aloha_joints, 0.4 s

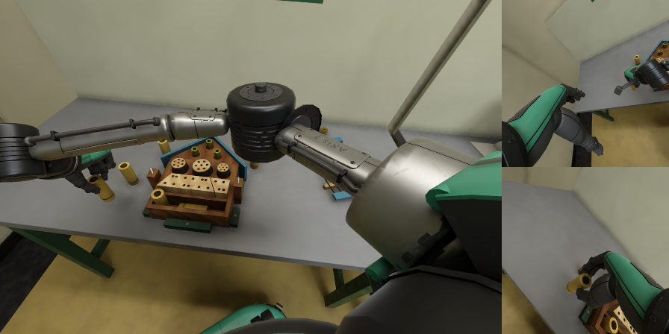R joints 87 -3 -91 74 45 -88 94, 531 131 115, 2 2 -100, 97 -25 1, 23, tips 15 29 124, 24 67 125, 7 65 125, -10 43 56, -22 42 51. L joints 108 85 -62 117 94 -91 24, 410 331 396, 0 0 -100, -99 16 0, 96, tips 15 12 123, 21 -106 124, 4 -106 125, -13 -107 122, -28 -104 102. Torso joints 272. Base. Head -28 43. Camera 114 -38 505, 58 -34 -74, -46 -88 5
[1.877, 1.477, -1.081, 2.041, 1.647, -1.589, 0.427, 1.00, 0.015, 0.012, 0.123, 0.021, -0.106, 0.124, 0.004, -0.106, 0.125, -0.013, -0.107, 0.122, -0.028, -0.104, 0.102, 1.522, -0.055, -1.595, 1.297, 0.779, -1.533, 1.647, 0.23, 0.015, 0.029, 0.124, 0.024, 0.067, 0.125, 0.007, 0.065, 0.125, -0.010, 0.043, 0.056, -0.022, 0.042, 0.051, 0.272, 0.000, 0.000, 0.000, -0.486, 0.750]

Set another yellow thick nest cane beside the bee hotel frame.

[1.876, 1.476, -1.081, 2.041, 1.647, -1.589, 0.428, 1.00, 0.015, 0.012, 0.123, 0.021, -0.106, 0.124, 0.004, -0.106, 0.125, -0.013, -0.107, 0.122, -0.028, -0.104, 0.102, 1.443, -0.058, -1.613, 1.271, 0.701, -1.488, 1.663, 0.08, 0.016, 0.035, 0.123, 0.023, 0.062, 0.124, 0.007, 0.063, 0.125, -0.010, 0.043, 0.056, -0.021, 0.041, 0.052, 0.272, 0.000, 0.000, 0.000, -0.486, 0.750]
